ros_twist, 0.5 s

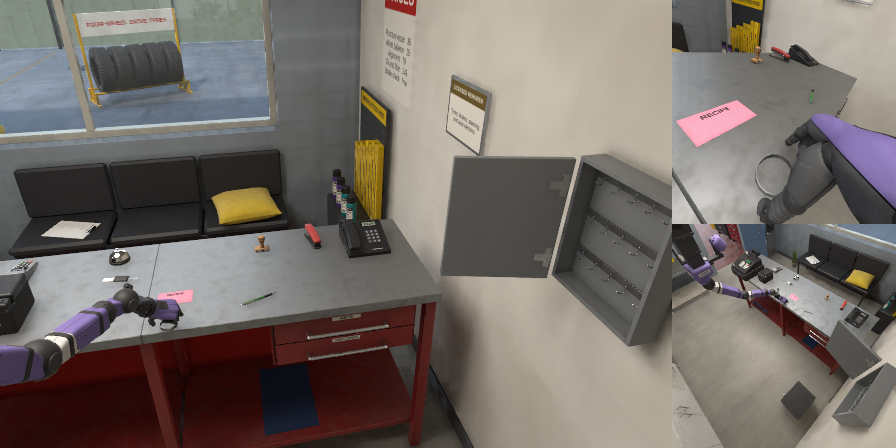R 673 -315 34, 36 12 -92, 32 -95 0, 51, tips 15 -1 122, 15 95 121, 6 36 87, -9 31 78, -18 32 71. Base. Camera -723 -632 1123, 86 -17 -48, -20 -98 -1

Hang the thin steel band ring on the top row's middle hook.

twist: {linear: {x: 0.003, y: 0.004, z: -0.041}, angular: {x: 0.00, y: 0.00, z: 0.00}}
gripper: {position: 0.051}
thumb: {thumb_x: 0.000, thumb_y: 0.000, thumb_z: 0.000}
index: {index_x: 0.000, index_y: 0.000, index_z: 0.000}
middle: {middle_x: 0.000, middle_y: 0.000, middle_z: 0.000}
ring: {ring_x: 0.000, ring_y: 0.000, ring_z: 0.000}
little: {little_x: 0.000, little_y: 0.000, little_z: 0.000}
cmd_vel: {linear: {x: 0.000, y: 0.000}, angular: {z: 0.000}}
